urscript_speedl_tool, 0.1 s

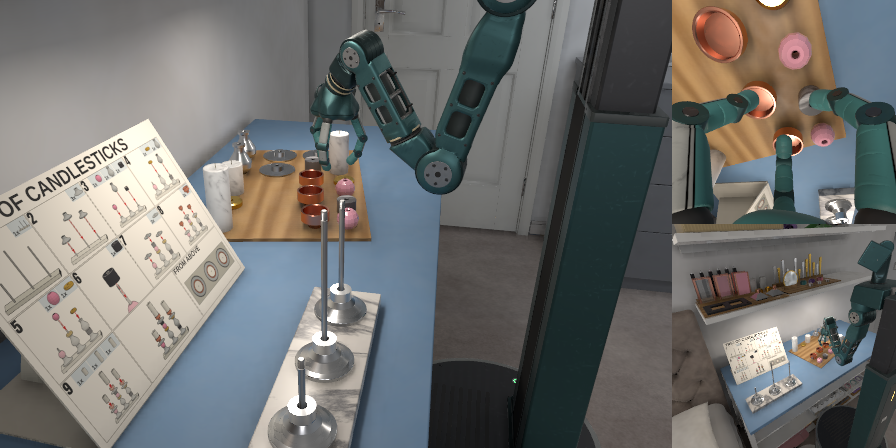R -3 411 1134, -3 100 1, 63 2 -77, 56, tips 0 -36 152, 32 18 152, -31 18 152. Base. Camera 1285, 0 45 89, 100 -1 0

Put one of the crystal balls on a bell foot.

speedl(in_tool([0.111, -0.032, 0.097, -0.16, 0.03, 0.33]), a=5)
rq_move(159)
set_thumb([0.000, 0.000, 0.000])
set_index([0.000, 0.000, 0.000])
set_middle([0.000, 0.000, 0.000])
set_base([0.000, 0.000, 0.00])
